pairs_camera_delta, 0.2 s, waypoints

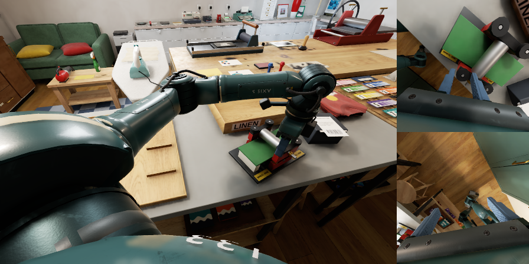R 463 238 74, -1 75 66, -16 65 -74, 110. L 251 47 499, 1 74 67, 63 -52 57, 37. Base. Head 41 42. Camera 1320, 0 -74 -67

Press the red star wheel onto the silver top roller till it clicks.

R: position x=+0 y=+0 z=+0 | L: position x=+0 y=+0 z=+0 grip=-17
